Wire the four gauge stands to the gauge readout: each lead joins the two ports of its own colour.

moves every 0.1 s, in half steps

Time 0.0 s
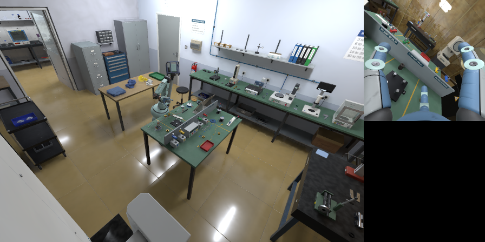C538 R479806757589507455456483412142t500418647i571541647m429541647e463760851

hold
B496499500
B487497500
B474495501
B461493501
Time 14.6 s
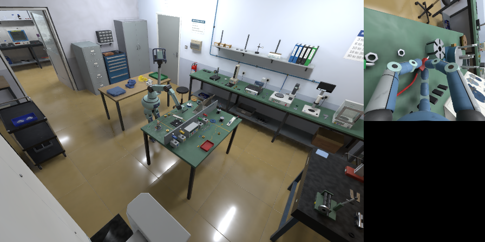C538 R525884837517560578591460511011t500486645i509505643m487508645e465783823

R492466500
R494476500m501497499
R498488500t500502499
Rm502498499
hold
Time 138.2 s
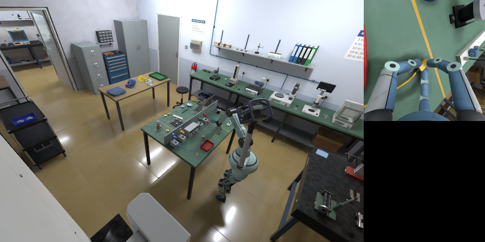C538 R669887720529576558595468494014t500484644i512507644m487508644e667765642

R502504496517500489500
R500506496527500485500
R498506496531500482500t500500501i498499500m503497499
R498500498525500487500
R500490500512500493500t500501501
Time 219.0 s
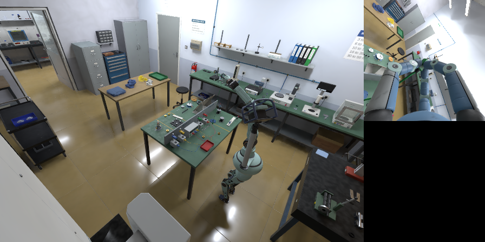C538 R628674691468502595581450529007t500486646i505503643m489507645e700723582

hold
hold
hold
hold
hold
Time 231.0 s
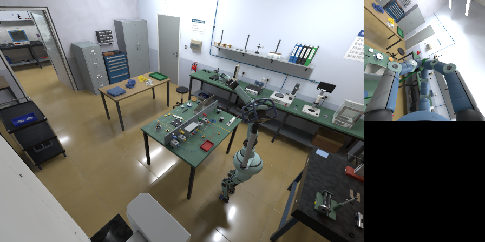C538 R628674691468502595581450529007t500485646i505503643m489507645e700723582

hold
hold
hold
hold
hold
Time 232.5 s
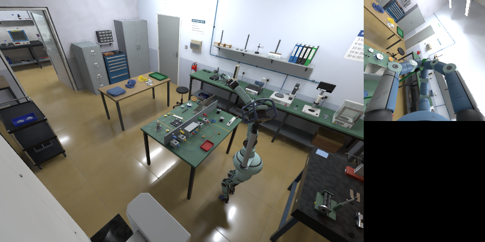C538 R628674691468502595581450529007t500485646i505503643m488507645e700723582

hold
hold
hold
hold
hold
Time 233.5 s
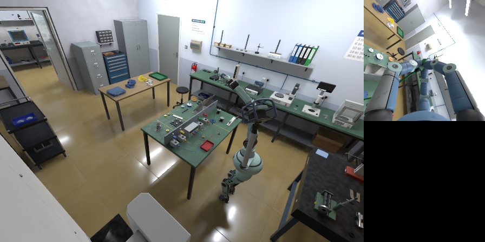C538 R628674691468502595581450529007t500485646i505503643m488507645e700723582

hold
hold
hold
hold
hold
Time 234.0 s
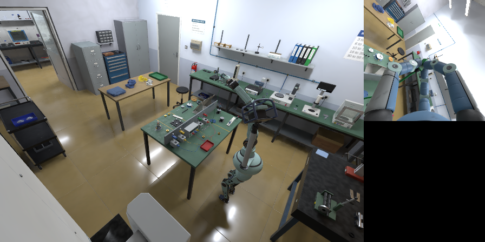C538 R628674691468502595581450529007t500485646i505503643m488507645e700723582

hold
hold
hold
hold
hold
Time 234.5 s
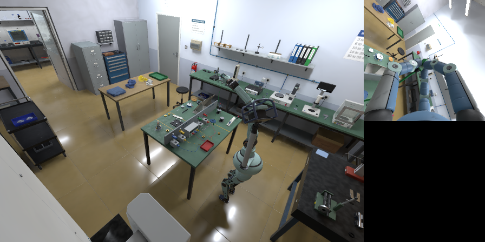C538 R628674691468502595581450529007t500485646i505503643m488507645e700723582

hold
hold
hold
hold
hold
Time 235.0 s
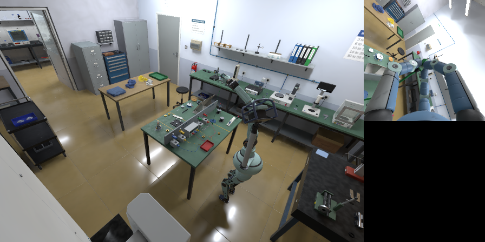C538 R628674691468502595581450529007t500485646i505503643m488507645e700723582

hold
hold
hold
hold
hold
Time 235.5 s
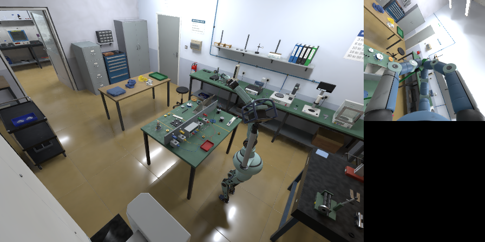C538 R628674691468502595581450529007t500485646i505503643m488507645e700723582

hold
hold
hold
hold
hold
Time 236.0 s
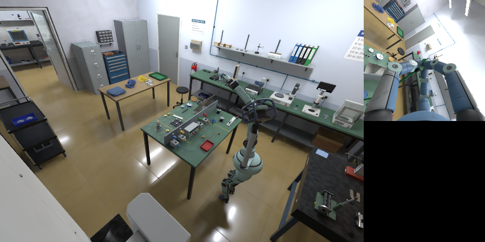C538 R628674691468502595581450529007t500485646i505503643m488507645e700723582

R510506509500504500500
R523516519498508500500
R540526532498512502500
R552534543498516502500
R560538549496518502500
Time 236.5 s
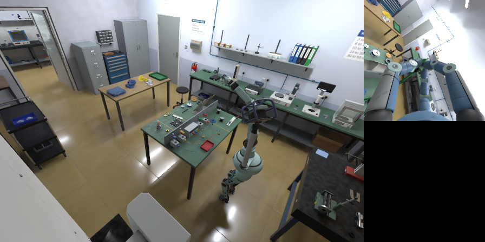C538 R634679696474503597584451524007t500485646i505503643m488507645e702723581

R558540549496518502500
R558544549496520502500m505493497
R556546547496518502500t500507497i499499499m507492496
R552548543496516500500t500506497i501500500m505493497
R546546538496514500500
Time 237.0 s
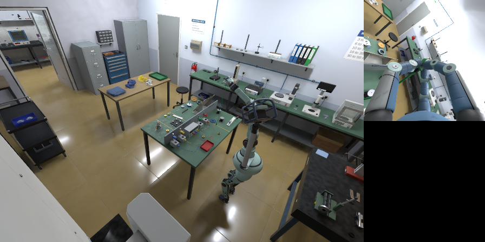C538 R652692710491506599588453510007t500485646i505503642m489507646e703723582

R540546534496512500500i501500500
R536548530496510498500
R533552526494510498500
R531552524492510498500
R527554523492508498500
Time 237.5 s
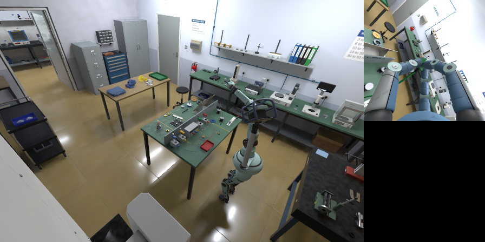C538 R662705719501510599588452504007t500485646i506503642m488507646e703723584

R525556521492506498500
R521560517492506496500
R514562509492504496500
R502564496492502496500
R491564482492498496500
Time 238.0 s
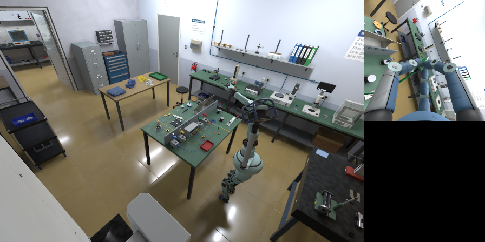C538 R667720722505517598587450504007t500485646i506503642m488507646e703723584

R478558469492494496500
R468552462492490498500i499500500m506492496
R464550460494490498500
R462550458494490496500t500508497i497499499m508491495
R458550454492486496500t500506497i500500501m505493496
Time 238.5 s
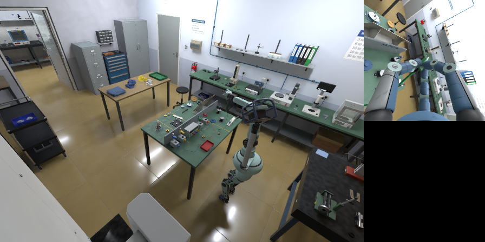C538 R658736712499523597584448513006t500485646i505503642m489507646e706722577

R449554446492484496500
R445556441494482496500t500507497i500500499m506492495
R441558439494482496500t500508496i497498498m508490494
R441560439492480496500t500509496i496497497m510489493
R441560439492480496500t500511495i495497497m511488492
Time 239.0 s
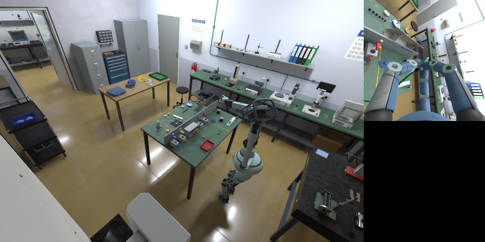C538 R643751696484529594579446530005t500485646i503502641m489507645e710721572

R443560441492480496500t500512494i495497497m513488491
R443562441492480494500t500513494i495497497m513487490
R443564443492480494500t500513493i496498497
R445566443494480494500
R456556454494484496500
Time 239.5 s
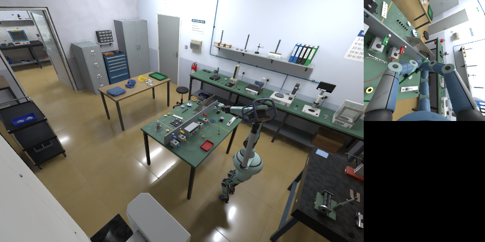C538 R629767681470535589570445545003t500486646i502501640m489507645e711721572

R466546464494488496500t500511494i500500501m511487491
R472542469494488496500t500509496i502501502m510488493
R473542471496488496500i503502503m509489493
R473540471496490498500i502502502
R473542471494490496500
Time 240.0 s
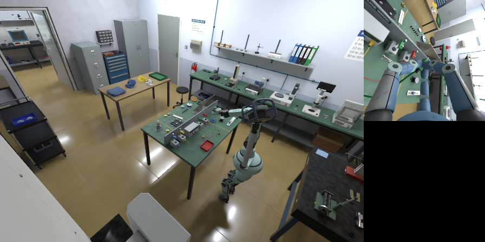C538 R619779672462539584563445555005t500486646i504502642m489507645e709721574

R475542471494490496500i500500499
R475542471496490496500t500506497i502500500m505493497
R473542471496488496500
R473542473494488496500
R473544473494490496500
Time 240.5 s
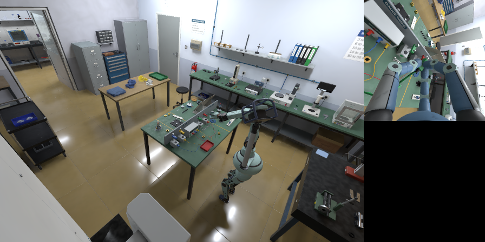C538 R611792663455545577554446564007t500486646i506503642m489507646e706722576

R475546473494490496500
R475544475496490496500
R473544477496492496500
R473546477494492496500
R471550475492490496500
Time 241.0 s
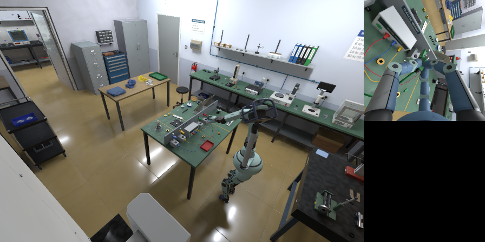C538 R604805656450550571547447571007t500486646i506503643m489507646e699723580

R463564472492488494500
R454582468490486493500
R448590469488486493500
R446594471488486495500
R447592475488488495500t500507496i498500499m507491494
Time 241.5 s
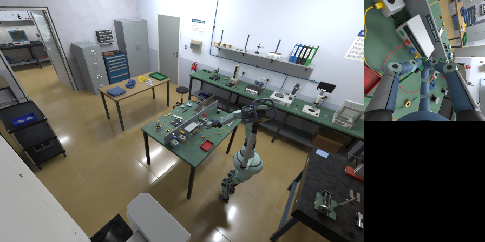C538 R591826648446559560535452580007t500486646i506503643m489507646e683728586

R447594479488488495500t500509496i496499498m509490493
R447594485488490497500t500510495i495498497m510489492
R449592490488492497500t500511495i495497497m511488492
R452588498490494496500t500512494i495497497m513486490
R456582504492496498500t500513493i495497497m513486489
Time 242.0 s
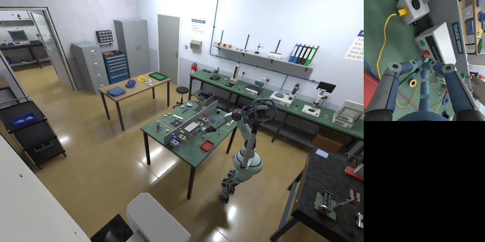C538 R577852644444568548526459587004t500486646i502502641m489507645e662741594

R474548505
R492514502498500500500i497498498
Rt500511494i500500501m511487491
Rt500509495i503502502m509488493
R500500500
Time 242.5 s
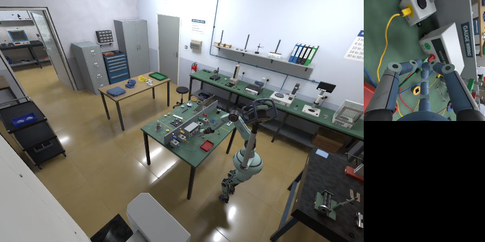C538 R574858644444569546526461588004t500486645i503502641m489507645e657745596

R496506502
R483532511498500500500
R469560522496500500500t500506498i501501501m504493497
R461572528496500500500
R463566530496502500500t500508497i499499500m506492496
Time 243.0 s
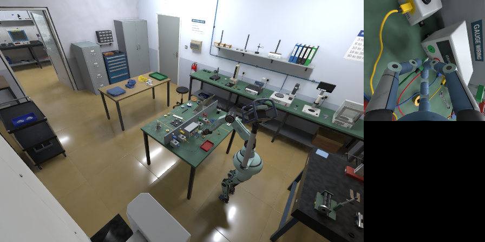C538 R568869648444570545526463589007t500485646i505503643m489507645e650754601

R471552525t500510495i497498498m508491494
R483534517t500511495i496497497m510489493
R492518508t500509495i498499498m508490494
Rt500507497i503502502m506490495
Rt500509495i502501501m508489493
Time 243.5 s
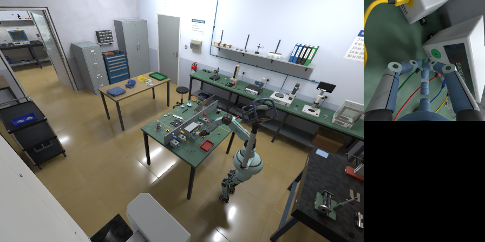C538 R563877652445570545527464589005t500486646i503502641m489507645e645762604

Ri501501501m509488493
R498500500t500506497i501500500m504493496
R494498508502502504500m504493497
R489498517506504508500
R485498521506506508500
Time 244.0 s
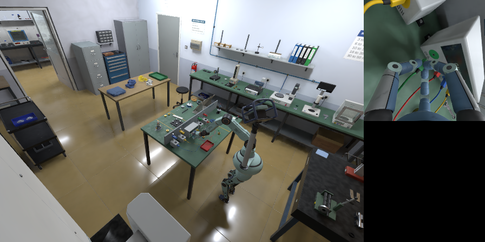C538 R562877654443568547529463588006t500486646i505503642m489508645e644763605

R485498519506504508500
R487498515504502506500
R489498511
R489500511
R491502510t500507497i499500500m506492496
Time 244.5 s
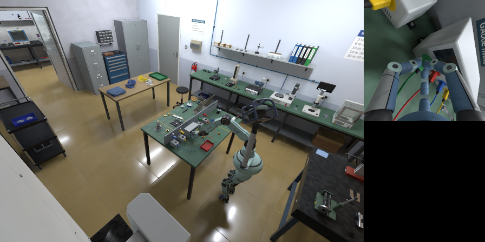C538 R559876658442564550532462587007t500486646i505503642m489507646e643766606

R492502506t500508496i498499499m508491495
Rt500509496i496498498m510490494
Rt500511495i495497497m511489492
Rt500512494i494497496m513488491
Rt500513493m514487489
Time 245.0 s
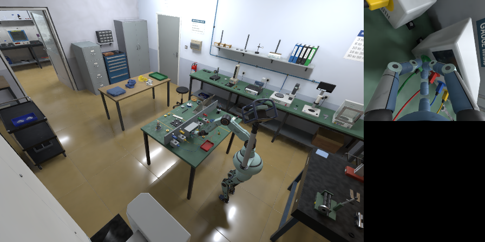C538 R558877658442565550532462587004t500486645i502501641m489507645e643767606

R492504506
R489506511
Rm514487490
hold
R496502502
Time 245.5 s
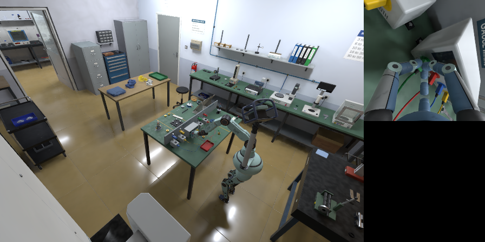C538 R558877659442564550532462587003t500486645i502501640m489506645e642768607

R498502500i497499499
R500500498
R502500498
R502500498
R502500498t500509496i502502502m510489493
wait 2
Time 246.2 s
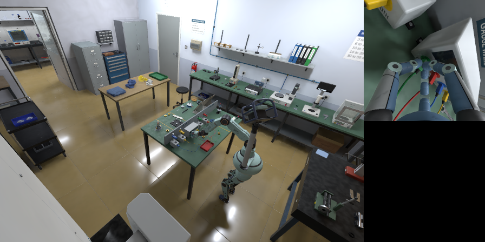C538 R558877659442564550532462587004t500486645i503502641m489507645e642767606

R500500500t500505498i501500500m505494497
Rt500500499i499499499m500499500
Rt500498500i501500499m498501500
Rt500496500i503501500m496502500
Rt500494500i509505502m494503500
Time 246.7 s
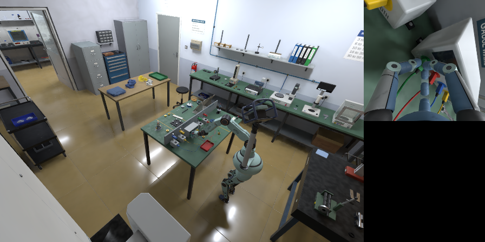C538 R558877659442564550532462587008t500484646i504502641m487508646e643767606

Rt500493501i511506504m493503501
Rt500496501i511506504m495502501
R502496498i508505503
R508486494i508505503
R515474489i508505503
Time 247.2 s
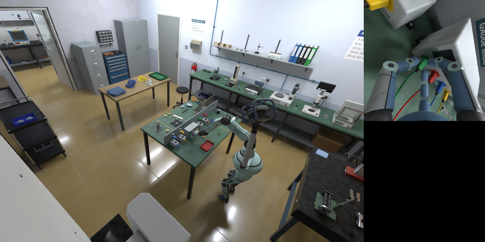C538 R559876658442564550532462587026t500478647i516509646m481511646e643766606

R531462484498502498500
R547454488498504498500i501501500
R570464505498510496500
R587482524496514494500i499499499
R596496535494516494500
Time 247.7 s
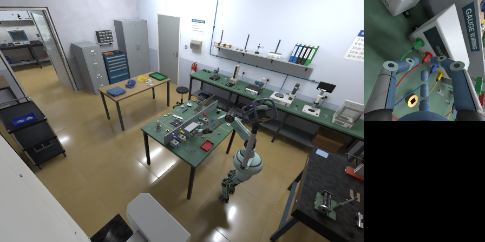C538 R571867657446566552536463586029t500478647i520512647m481511646e652754604

R600502541494518494500
R600504543496520494500
R598504543496522494500
R600504543496522494500
R598504543496522496500
